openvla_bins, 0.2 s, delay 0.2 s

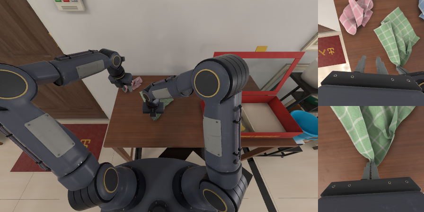R -31 65 718, 0 57 82, 100 1 -1, 2. L -183 -97 691, 10 44 89, 97 15 -18, 31. Base. Head 0 54. Camera 650, 0 -58 -81

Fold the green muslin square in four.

129 136 122 127 127 127 3 133 126 135 126 125 127 71 128 128 128 128 128
